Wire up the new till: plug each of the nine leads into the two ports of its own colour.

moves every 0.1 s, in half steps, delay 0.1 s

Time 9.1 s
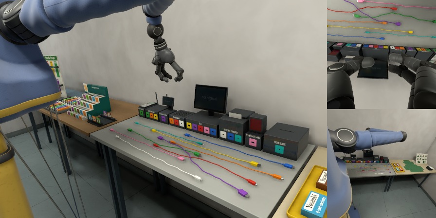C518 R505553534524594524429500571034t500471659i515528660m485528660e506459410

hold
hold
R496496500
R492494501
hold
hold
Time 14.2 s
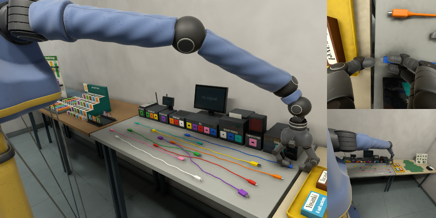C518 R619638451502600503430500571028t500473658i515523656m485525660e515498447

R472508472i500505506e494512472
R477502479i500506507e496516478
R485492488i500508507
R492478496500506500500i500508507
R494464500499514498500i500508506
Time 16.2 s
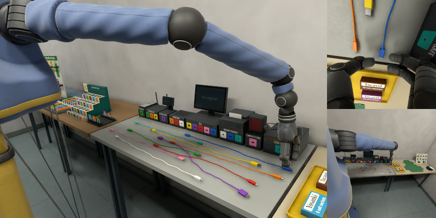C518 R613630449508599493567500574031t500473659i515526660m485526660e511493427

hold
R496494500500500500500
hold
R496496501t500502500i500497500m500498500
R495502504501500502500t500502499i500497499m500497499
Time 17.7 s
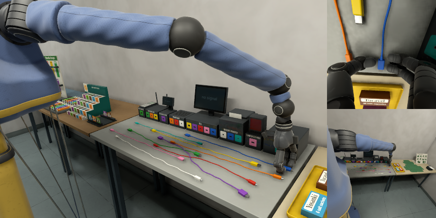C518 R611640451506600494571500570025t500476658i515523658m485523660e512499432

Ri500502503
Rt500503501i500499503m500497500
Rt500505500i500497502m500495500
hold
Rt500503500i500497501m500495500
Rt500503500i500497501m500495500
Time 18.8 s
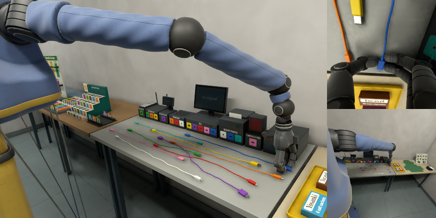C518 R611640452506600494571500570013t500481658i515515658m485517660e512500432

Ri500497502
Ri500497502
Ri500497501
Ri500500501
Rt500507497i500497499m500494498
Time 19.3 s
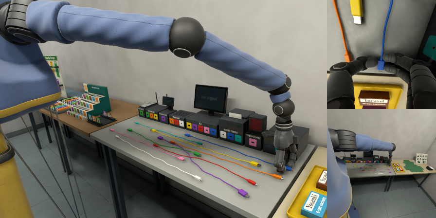C518 R611640452506600494571500570012t500480658i515512659m485518660e512500432

Rt500514493i500491496m500488494
Rt500520488i500486492m500483491
R494494496i500486493
R493484498t500518489i500486493
R491466503
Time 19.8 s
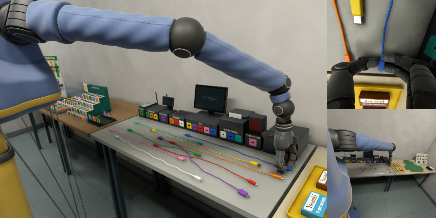C518 R611640452506600494571500570008t500483657i515511658m485516659e512500432

R483450511500496500500t500519489i500485493m500483492
R468438523500486500500
R452436533500472500500
R438446544501456502500
R425460551501444502500t500520487i500484491m500482490
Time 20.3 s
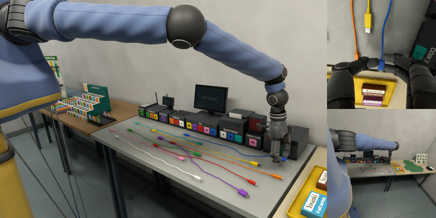C518 R605628456507600494564500577007t500483658i515510659m485516660e510491421

R416476557501436502500e489472466
R415484557501432502500e489480470
R413492560501432502500e492488479
R415496559501432502500e491496482
R421496568501430502500
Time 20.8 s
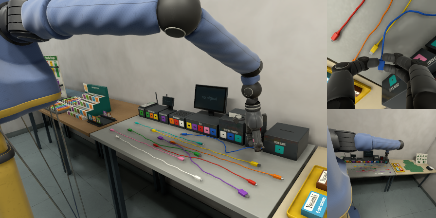C518 R585623470509600498513500599007t500483658i515510659m485516660e505483408

R426500570501432504500
R437502577501432504500
R447506581501434502500
R462514587503440501500
R476522586503448501500
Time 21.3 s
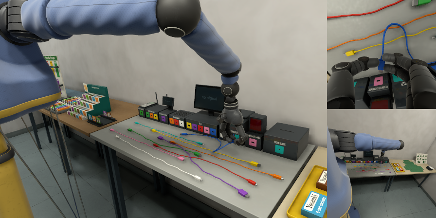C518 R568623489508600504453500588007t500483658i515510659m485516660e506484409

R491526574501464502500
R500526562500478500500e522518564
R503518544
R502508527
R500502511
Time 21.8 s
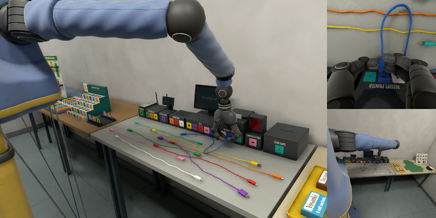C518 R566630507505600506429499571007t500483658i515510659m485516660e511488423

hold
hold
hold
hold
hold
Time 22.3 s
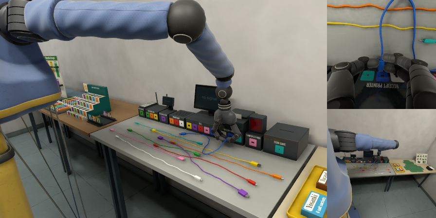C518 R566631509505600506429499571007t500483658i515510659m485516660e511488425

hold
R496496500
hold
hold
hold
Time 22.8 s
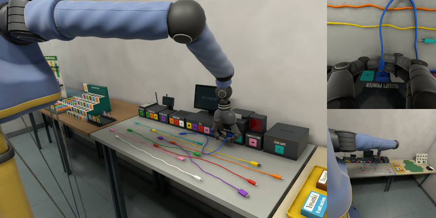C518 R566631509505600506430499571007t500483658i515510659m485516660e511488425

hold
hold
hold
hold
hold
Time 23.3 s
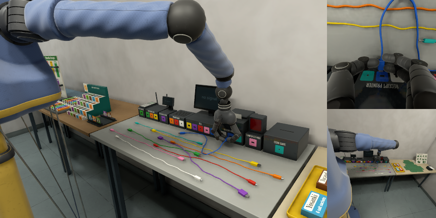C518 R566631509505600506430499571007t500483658i515510659m485516660e511488425

hold
hold
hold
hold
hold
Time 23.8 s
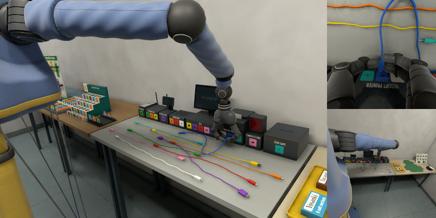C518 R566631509505600506430499571007t500483658i515510659m485516660e511488425

hold
hold
hold
hold
hold
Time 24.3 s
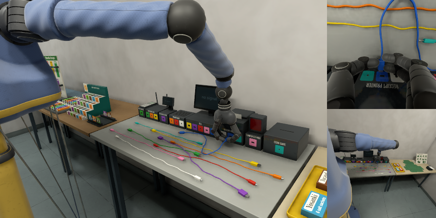C518 R566631509505600506430499571007t500483658i515510659m485516660e511488425

R500500506501498502500
R504502511501498504500
R507502519502500506500
R510502520504500505500
R511500517
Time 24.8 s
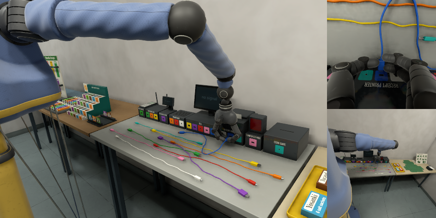C518 R567632511503600507429497570007t500483658i515510659m485516660e512489428

R509498512
R505496507500500500500
R505496507
hold
hold
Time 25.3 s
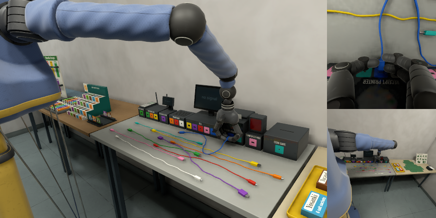C518 R569633514501600508429495570007t500483658i515510659m485516660e513490431

hold
hold
hold
hold
R504496505
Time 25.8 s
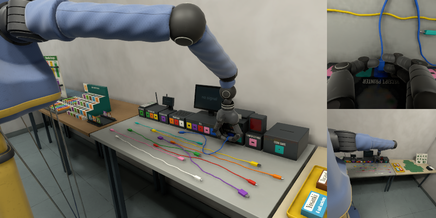C518 R569633514501600509429495570007t500483658i515510659m485516660e513491431

R505496507
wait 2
R501496502
R495496498
R485496488
R478498480
R475498477
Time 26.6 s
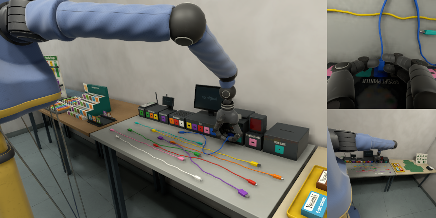C518 R569633514502600509429495570007t500483658i515510659m485516660e513490430

R481496484t500519488i500485492m500483491
Rt500516491i500488494m500486494
Rt500515492m500487494
Rt500515491i500489494
Rm500486493
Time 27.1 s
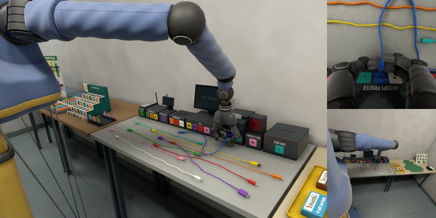C518 R566633510502600509429495570007t500483659i515510660m485516661e511490426

hold
R503494501498500505500
R507492508496500508500
R513492517496500508500t500516490i500488493m500485492
R513494517496500506500t500515491i500489494m500486493
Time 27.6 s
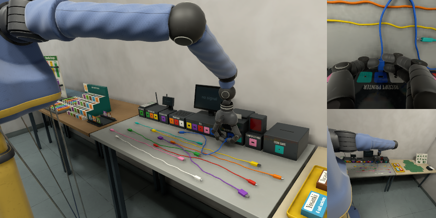C518 R567633511498600507429494570007t500483659i515510660m485516660e512490429

R512494515
R509494512
R505494509
R507494508t500517490i500487493m500484492
R507496508500500500500t500519488i500485492m500483491
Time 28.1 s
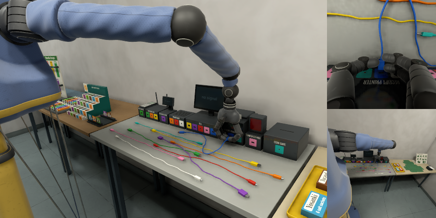C518 R569632513495600505429493570007t500483659i515510660m485516661e514491435

Rt500521487i500484491m500481490
hold
Ri500483490
hold
R502494506
R496494501
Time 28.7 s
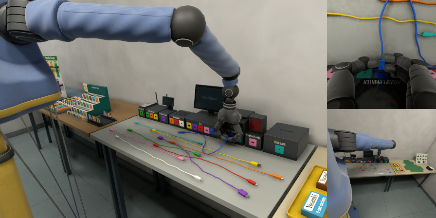C518 R569632513495600505429493570007t500484659i515510660m485517661e514492435

R488496490
R480496480e496494484
R477496479t500520487i500484491m500482490e497492486
R482494485t500516490i500487493m500485492
R488496492t500515491m500485493
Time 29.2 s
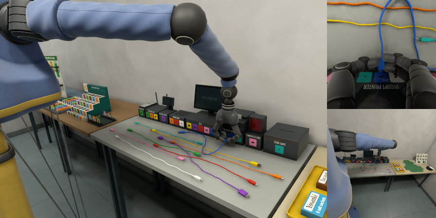C518 R566633511495600505429493570007t500484659i515510660m485516661e513490431

Ri500488493
R497498499
hold
R497496499
R501494504
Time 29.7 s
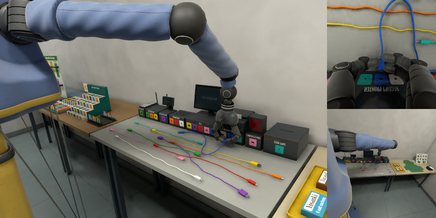C518 R565633509495600505429493570007t500483659i515510660m485516661e513490430

R506492511
R511492517
R513492519499500503500
R512494515
R509496512500500500500
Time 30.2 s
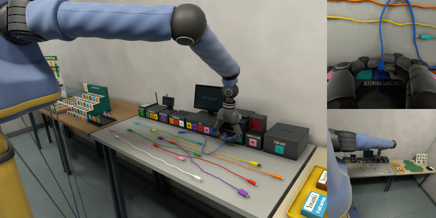C518 R568632513494600505429492570007t500483659i515510660m485516661e514490434

R505496507
R505494507t500516490i500487493m500484492
Rt500518488i500485491m500483490
Rt500520487i500484491m500481490
Rt500521486i500483490m500480489
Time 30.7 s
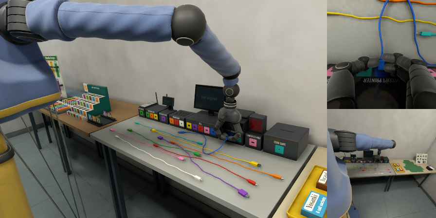C518 R569632514494600505429492570007t500484659i515510660m485517661e514491436

hold
hold
R505496507501500497500
R507496508
R508496510503500497500
R511496513
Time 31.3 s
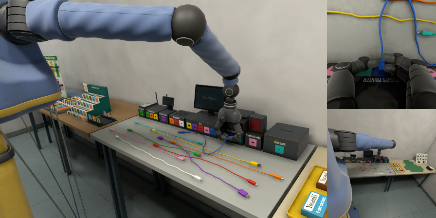C518 R570632514495600505429493570007t500484659i515510660m485517661e514491436

R511494513503500497500
hold
hold
R504496505
R501496502
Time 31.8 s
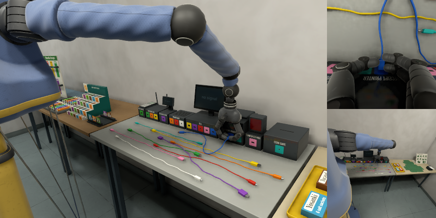C518 R570632515497600507428493570007t500484659i515510660m485516661e514491435

R497496499
hold
R497494499
hold
hold
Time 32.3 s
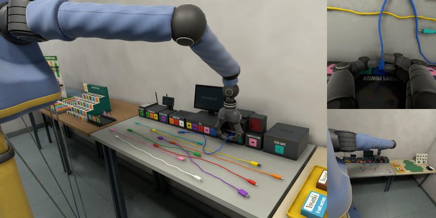C518 R570632515497600507429493570007t500484659i515510660m485516661e514491434

Rm500481489
Rt500514490i500491493m500487492
Rt500501497i500505498m500499497
Rt500490501i500514500m500508499
Rt500488502i500516501m500509499
Rt500489500m500508499
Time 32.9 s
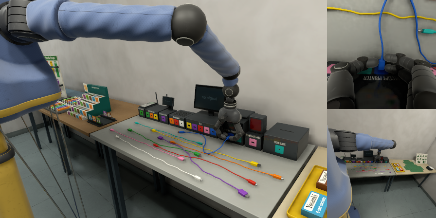C518 R570632515497600507429493570018t500479659i515518659m485521660e514491434

Rt500496499i500505500m500506500
R496496500t500500499i500501500m500502500
R496494500m500500501
R495484498502502499500m500499500
R490474495502506499500
